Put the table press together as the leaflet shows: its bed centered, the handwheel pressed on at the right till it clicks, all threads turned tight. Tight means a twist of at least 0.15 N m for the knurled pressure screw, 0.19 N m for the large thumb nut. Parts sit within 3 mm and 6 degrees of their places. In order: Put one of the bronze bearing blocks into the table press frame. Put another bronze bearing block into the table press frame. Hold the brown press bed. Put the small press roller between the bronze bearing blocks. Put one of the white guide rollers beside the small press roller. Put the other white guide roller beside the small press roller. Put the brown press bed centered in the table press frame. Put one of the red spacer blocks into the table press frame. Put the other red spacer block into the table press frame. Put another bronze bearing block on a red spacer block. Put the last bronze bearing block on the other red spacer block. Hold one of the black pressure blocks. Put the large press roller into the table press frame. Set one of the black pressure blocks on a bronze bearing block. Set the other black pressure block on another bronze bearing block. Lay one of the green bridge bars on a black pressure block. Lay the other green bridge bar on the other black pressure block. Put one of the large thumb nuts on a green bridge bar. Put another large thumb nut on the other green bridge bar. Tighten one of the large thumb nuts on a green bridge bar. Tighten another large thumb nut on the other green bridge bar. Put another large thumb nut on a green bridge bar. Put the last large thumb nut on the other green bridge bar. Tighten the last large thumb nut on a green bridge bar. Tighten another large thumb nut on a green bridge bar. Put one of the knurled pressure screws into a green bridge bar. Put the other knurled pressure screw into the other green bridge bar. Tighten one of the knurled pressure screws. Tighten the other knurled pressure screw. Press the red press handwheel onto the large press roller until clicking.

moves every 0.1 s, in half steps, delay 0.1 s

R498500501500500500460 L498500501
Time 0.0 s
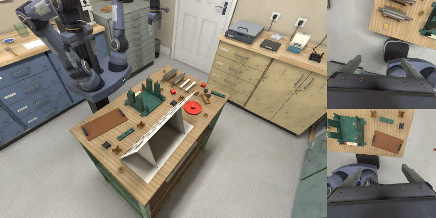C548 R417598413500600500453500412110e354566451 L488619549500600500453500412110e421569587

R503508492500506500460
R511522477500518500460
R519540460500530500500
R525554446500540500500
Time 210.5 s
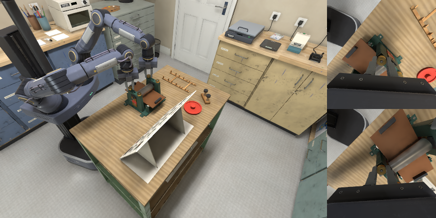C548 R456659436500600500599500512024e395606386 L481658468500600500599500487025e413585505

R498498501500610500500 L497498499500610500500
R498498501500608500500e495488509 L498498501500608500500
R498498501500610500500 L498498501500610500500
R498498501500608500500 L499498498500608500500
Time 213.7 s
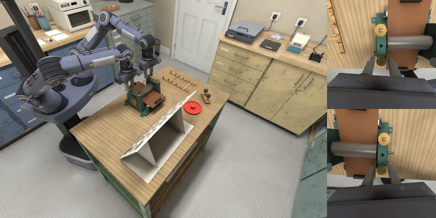C548 R456659436500600500469500405036e391597391 L481659468500600500446500416036e418589513

R497498499500390500500e512522488 L497498499500390500500
R498498501500392500500 L498498501500392500500
R498500501500390500500 L498498501500392500500
R498498501500392500500e511520490 L497498499500392500500
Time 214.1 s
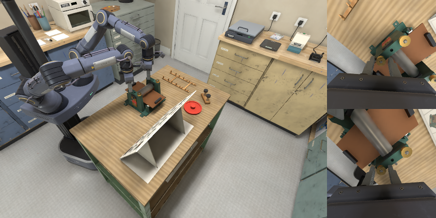C548 R456659436500600500549500413036e393601388 L481659468500600500525500403036e416587509

R497498499500392500500 L497498499500392500500
R497500499500392500500 L497498499500392500500
R497500499500390500500e509522491 L498498501502390499500e495498485
R497498499499392498500 L498498501502390499500
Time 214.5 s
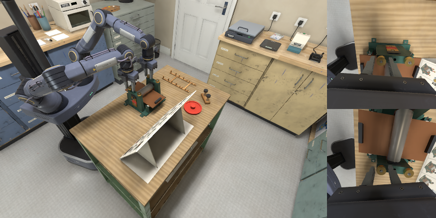C548 R456659436500600500597500475036e395605386 L481659468500600500587500451036e414585506

R497498499500394500480 L497498499500392500480
R496498502500412500500e509518496 L497498499500414500500
R498500501500436500500 L498498501500438500500
R497500499500468500500 L498500501499468498500
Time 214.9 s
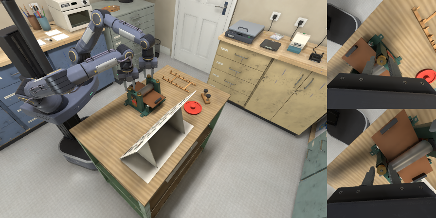C548 R455659436500600500590500544026e397608385 L481659468499600500598501520028e413584503

R497500499500490500500
L496500502500498500500
R497500499500500500500
L497500499500500500490
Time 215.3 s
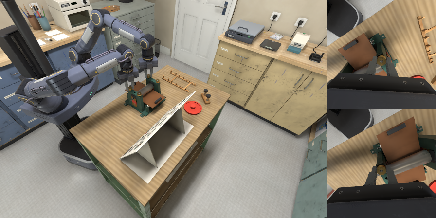C548 R455659436500600500585500552025e397608385 L481659468500600499596500529024e412584503

hold
hold
R497500499500522500500 L496500500500524500500
R497500499500550500500 L496500500500550500500
R497500499500578500500 L496500500500578500500
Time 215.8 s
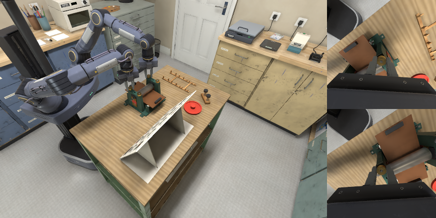C548 R455659436500600500593500537025e396607385 L481659468500600500599500512023e412584503

R497500499500598500500e495490504 L497500499500598500500
R497500499500606500500 L497500499500608500500
R497500499500610500500 L497500499500612500500
R497500499500610500500e494486510 L497500499500612500500
